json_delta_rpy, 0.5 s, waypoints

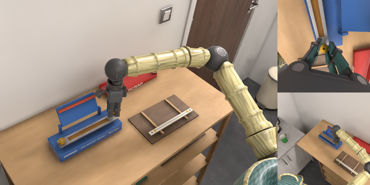R 756 -54 118, 1 0 -100, 70 -71 1, 22. Base. Camera 249 663 1054, 35 -64 -68, -83 -55 9

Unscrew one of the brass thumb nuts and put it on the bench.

{"arm": {"position": {"x": -33.2, "y": 17.0, "z": 12.0}, "rotation": {"roll": 0.1, "pitch": 0.0, "yaw": -17.6}, "grip": 0.15}, "base": {"forward": 0.1, "left": 0.0, "turn_left": 0.0}}
